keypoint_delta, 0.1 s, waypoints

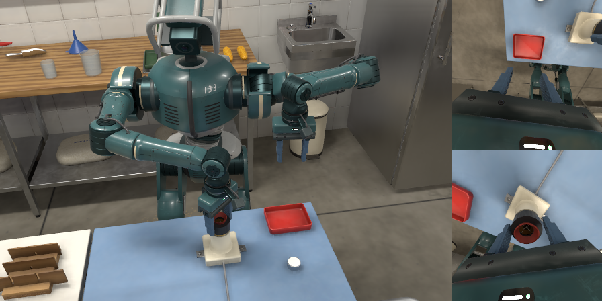R -43 803 793, 0 100 1, -63 0 -78, 64. L 163 679 922, 0 100 1, -100 0 1, 55. Base. Camera 919, -2 58 82, 100 3 0

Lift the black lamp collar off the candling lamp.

R500500500500500500500500500 L500499501498500499498501499 B499500500
